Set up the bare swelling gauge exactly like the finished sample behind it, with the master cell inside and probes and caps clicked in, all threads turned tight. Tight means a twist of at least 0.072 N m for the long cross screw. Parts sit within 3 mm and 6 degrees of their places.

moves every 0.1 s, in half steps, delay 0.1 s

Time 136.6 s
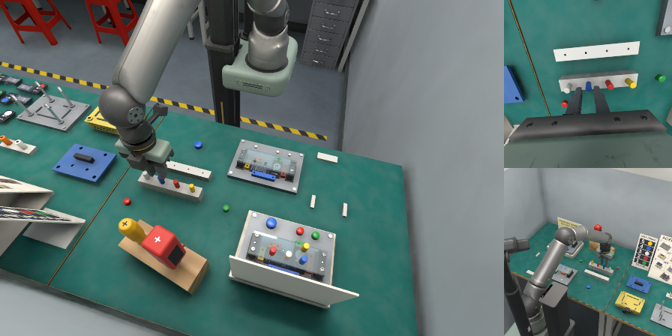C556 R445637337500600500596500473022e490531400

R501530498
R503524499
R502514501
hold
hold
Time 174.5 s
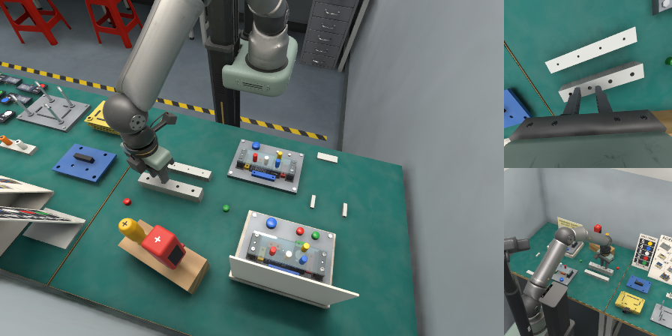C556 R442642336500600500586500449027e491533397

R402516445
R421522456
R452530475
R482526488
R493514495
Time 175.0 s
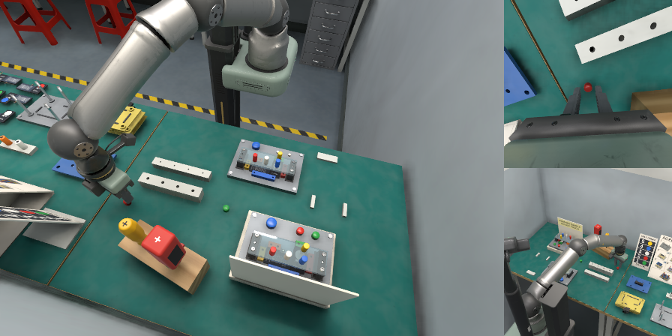C556 R422648325500600500586500449027e477555390

hold
hold
hold
hold
R503516499
R503530499
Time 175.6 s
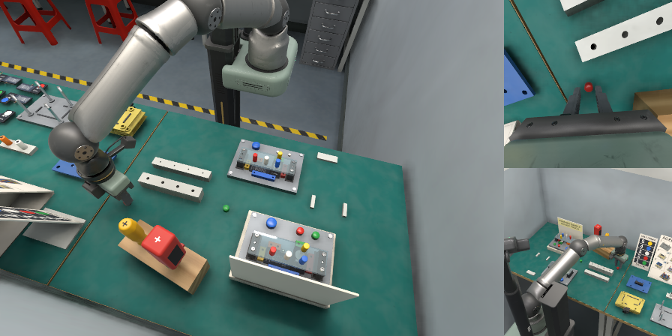C556 R422649325500600500586500449027e476557389

R503524499
R500508500
hold
hold
R500500500500500500487
hold
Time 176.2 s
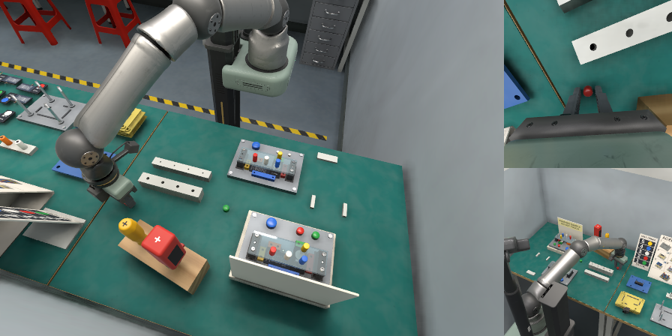C556 R422653325500600500586500449027e476559389

hold
hold
R503488502
R509466504
R530450513
R561448524
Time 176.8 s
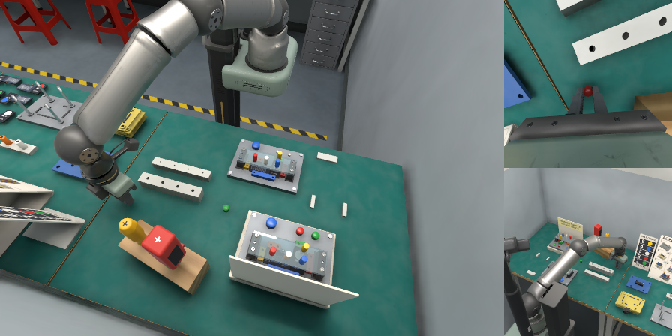C556 R423650325500600500586500449017e477556389

R589456536
R604470542
R609480545
R609484545
R609484545
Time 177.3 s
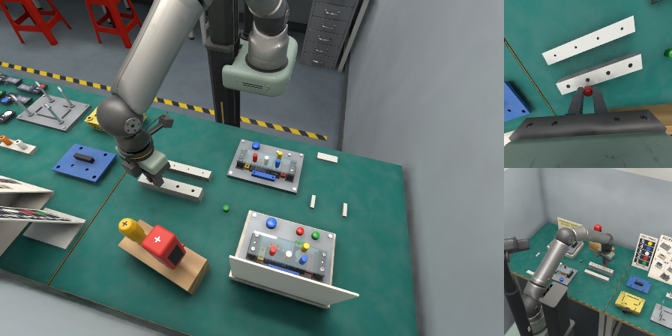C556 R447640335500600499586500449017e493533396

R611484547e557442541
R612484545e554448544
R611484544
R611484544
R611482547
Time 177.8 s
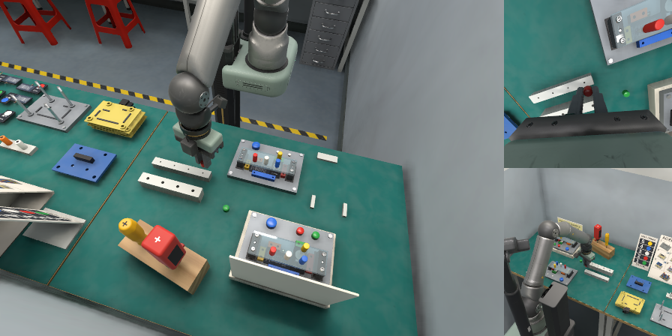C556 R477635347500600499586500449017e510517408

R611484547
R611484544
R608486544
R608490544
R597506539
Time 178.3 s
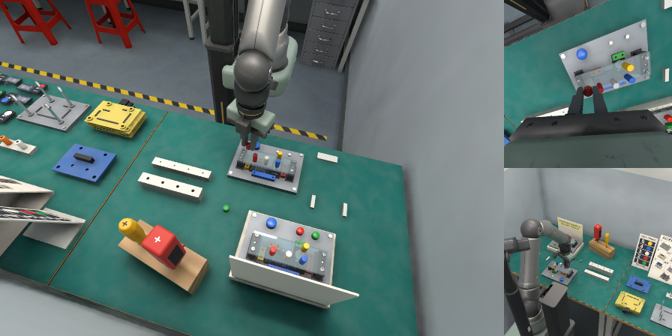C556 R508631360500600499586500449017e523507422

R580530532
R559548523
R538556516
R519556508
R508548503
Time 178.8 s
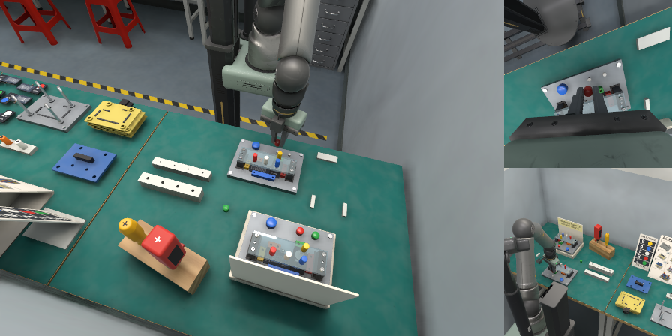C556 R527640368500600500586500449017e531508422

R503532502
R502514501
hold
hold
hold
hold
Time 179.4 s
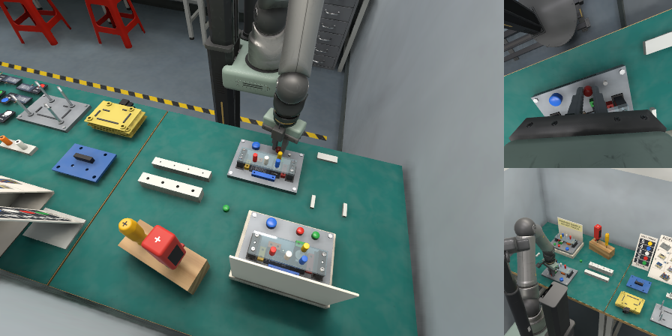C556 R529647369500600500586500449017e532511416

hold
hold
R498504499
R498510499
R498512499
R500510500
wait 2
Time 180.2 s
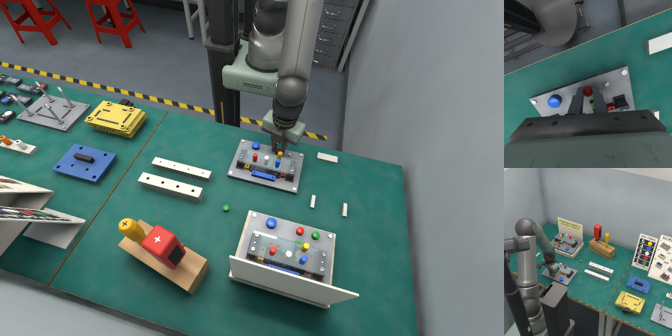C556 R528649368500600500586500449017e532512414

R500504500500500500492
R500504500500500500492
R500504500500500500492
hold
R500508500
R500516500
R500520500
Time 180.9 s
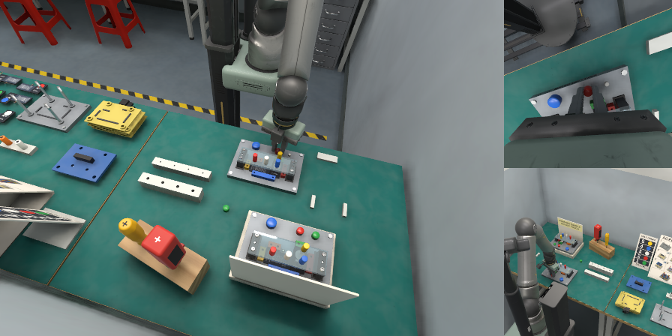C556 R528649368500600500586500449016e532512414

hold
R501512498
R501502498
R501498498
hold
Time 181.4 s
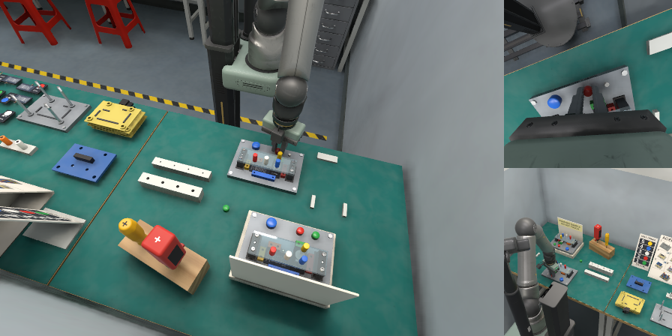C556 R528649369500600500586500449016e532512414

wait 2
R501498498500500500510
R501498498500500500507
R500498500
hold
R499488502
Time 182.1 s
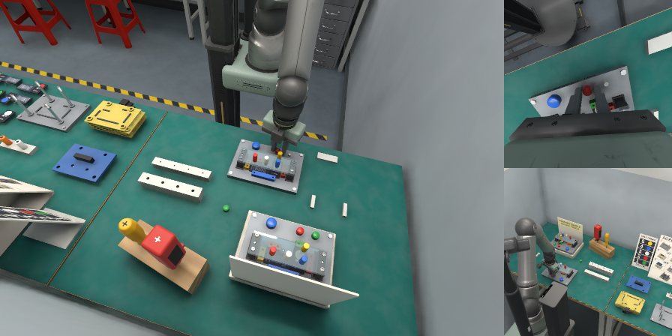C556 R529649368500600500586500449023e532512414

R500468500
R498444496
R492428490
R481424478500496500504e479476541
R468430461500492500500
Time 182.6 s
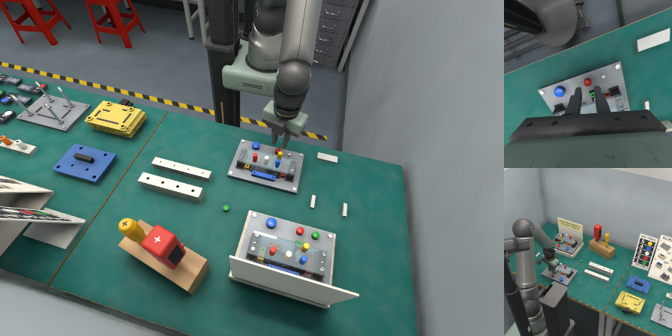C556 R528637367500600500586500449023e531507423

R453450444502492501500
R444474430502490501500
R436498420500488500500
R434516416500486500500
R434526416500486500500
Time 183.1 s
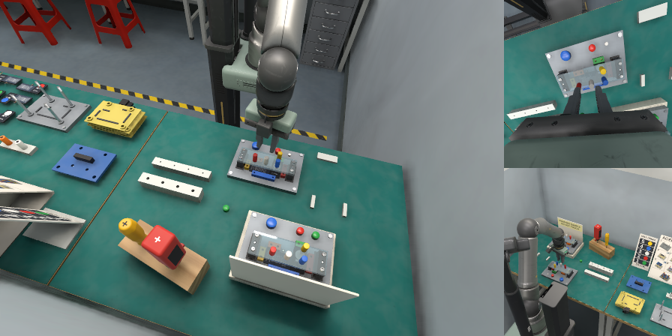C556 R514626351500600500590500457027e526509419

R433532418500488500500
R433534418498488499500
R436536420497488501500
R445546431499490502500
R459558450499492502500
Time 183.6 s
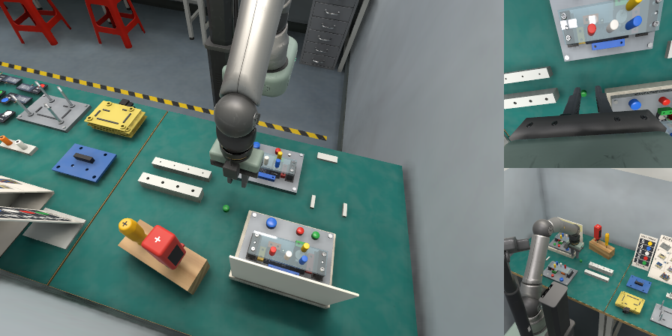C556 R496635328500600500595500469027e517524399

R475560469498494499500
R490550486
R498532496
R500514500499500502500
hold
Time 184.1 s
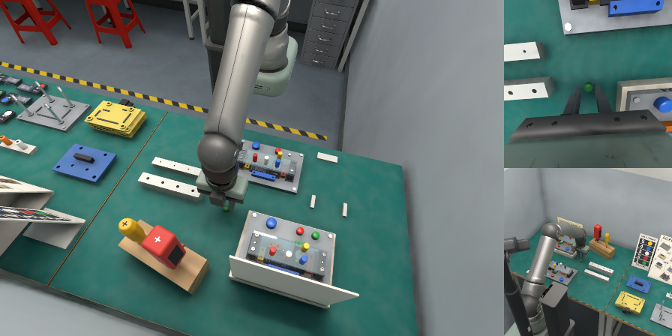C556 R490648321501600500596500473027e512535389

hold
hold
hold
R501510498
R501518498
R503522499
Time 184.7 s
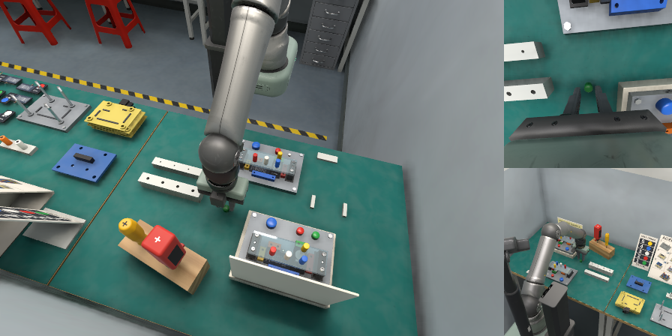C556 R490649321500600500596500473027e512536389

R502518501
R500510500
hold
R500500500
hold
R500500500500500500487
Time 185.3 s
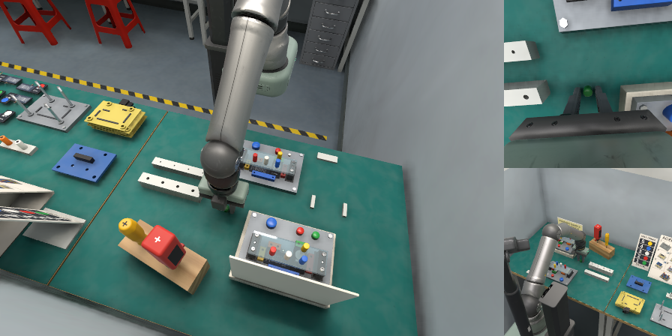C556 R490653321500600500596500473027e512538388

hold
hold
hold
R500496500
R503476502
R509452508
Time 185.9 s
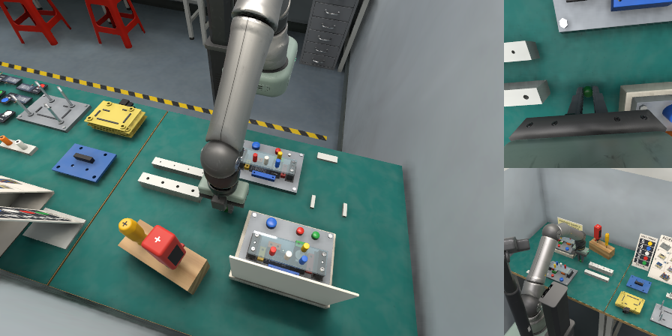C556 R490653321500600500596500473017e512537388

R525434524
R542428541
R561436556e529432561
R574452570
R582464578
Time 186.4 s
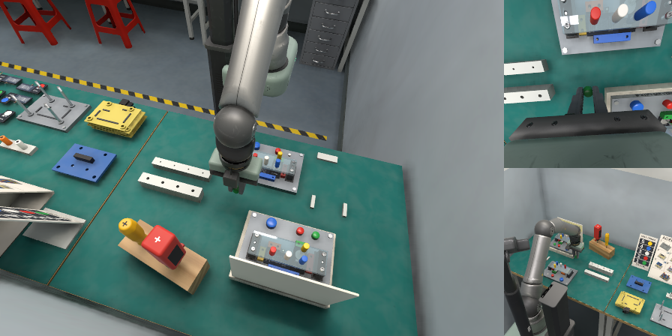C556 R499637329500600500596500473017e518523399

R585470582
R585474582
R586478580
R582492578
R574508570
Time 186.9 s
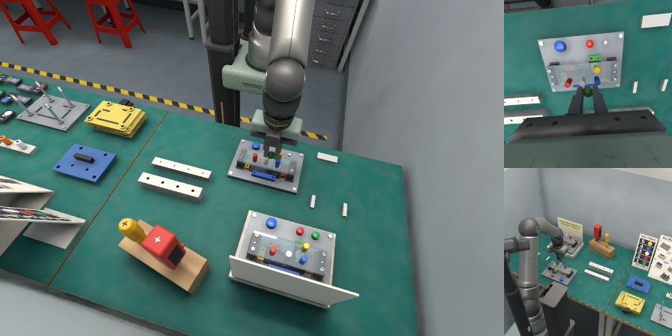C556 R522628351500600499596500473017e528509418

R558532554
R542550541
R526560525
R515560513
R507552507
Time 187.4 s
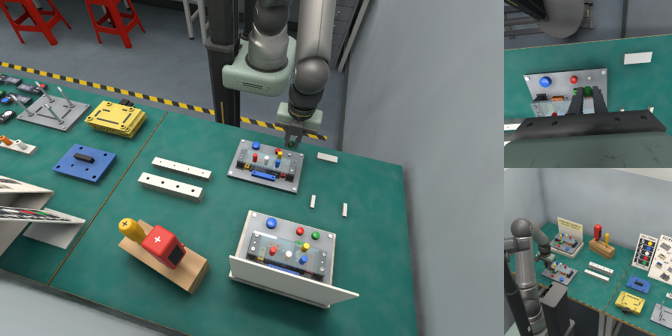C556 R537638365500600500596500473017e534508421

R502540504
R500522500
R501508498
hold
hold
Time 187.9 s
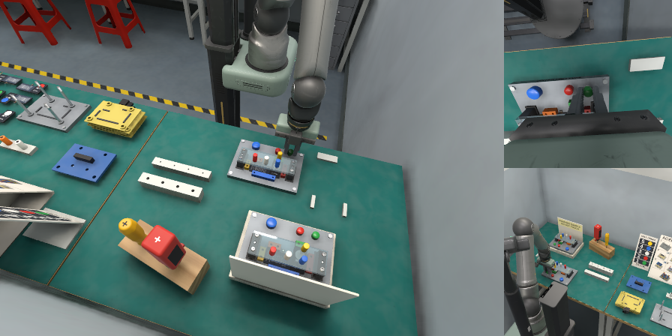C556 R538647366500600500596500473017e535512415

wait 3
R499504502
R499510502
R500512500
R500510500
R500506500
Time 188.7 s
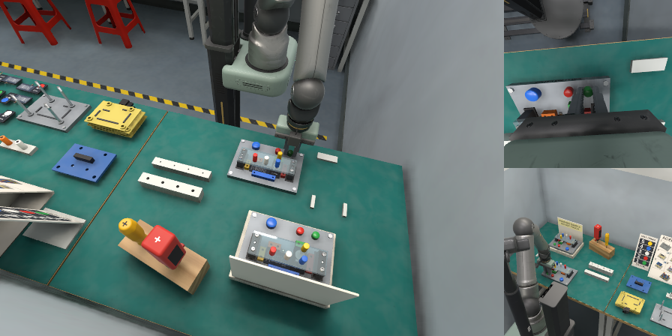C556 R538649366500600500596500473017e535513414

hold
hold
R500500500500500500491
R500500500500500500491
R500500500500500500492
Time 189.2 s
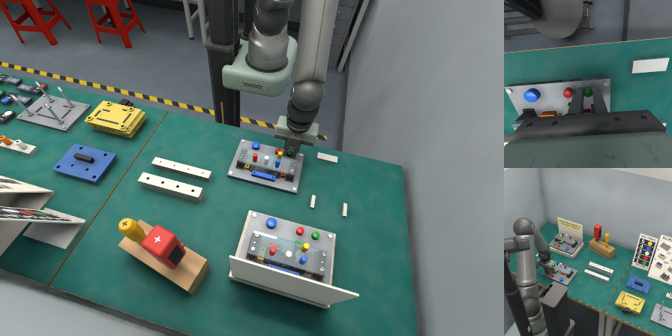C556 R538649366500600500596500473016e536513413

hold
R500506500
R500512500
R500516500
hold
R500508500
R500498500
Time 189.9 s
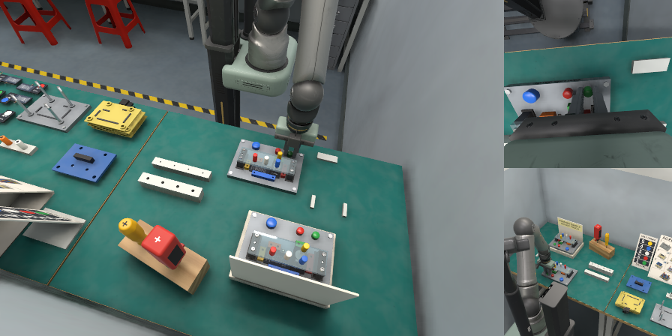C556 R538650366500600500596500473016e535514413

R500494500
R500492500
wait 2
R500492500500500500510
R500492500500500500507
hold
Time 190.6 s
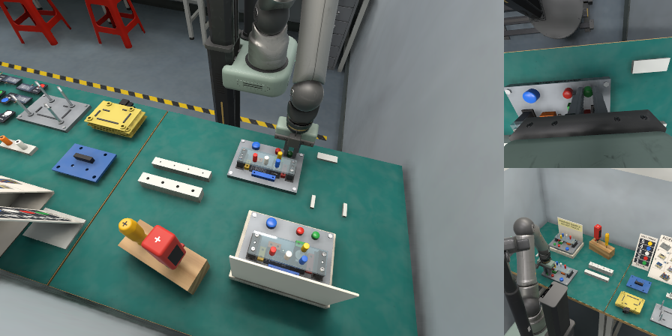C556 R538650366500600500596500473022e535513413

hold
R499492502
R501474503
R501450503
R502426504
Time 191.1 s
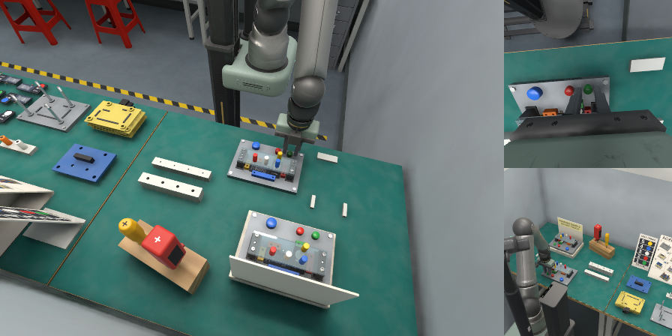C556 R538646366500600500596500473023e535511416

R501412506500500500540
R501412506500500500540
R501426506502500501540
R501448503502500501540
R501472503500500500540
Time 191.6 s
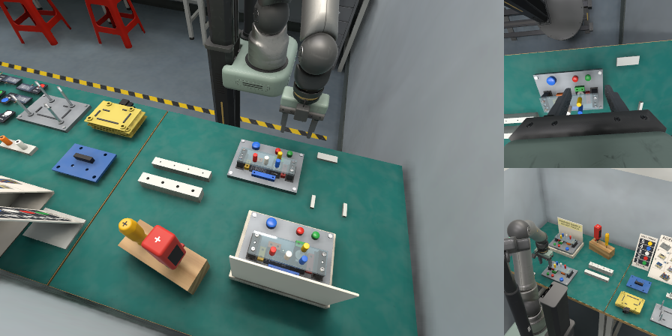C556 R538624367500600500596500473065e532503432

R500490500500500500515
R500498500
hold
hold
hold
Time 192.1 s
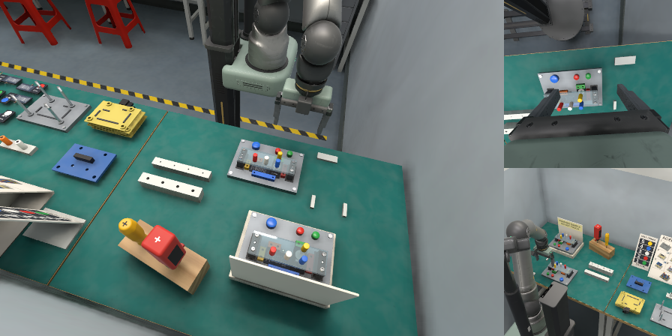C556 R538620368500600500596500473110e531502435

hold
hold
hold
hold
hold
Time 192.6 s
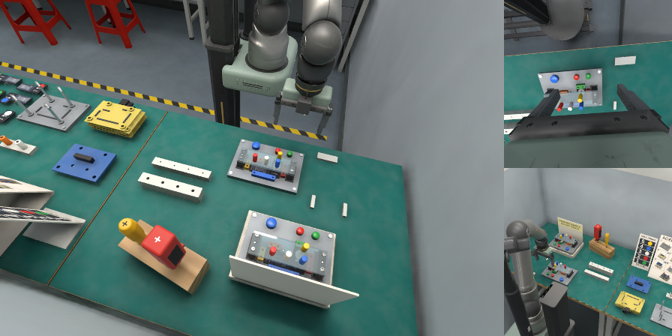C556 R538620368500600500596500473110e531502435

hold
hold
hold
hold
hold
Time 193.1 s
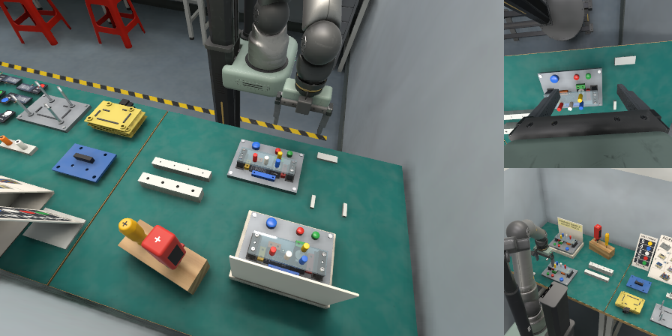C556 R538620368500600500596500473110e531502435

done
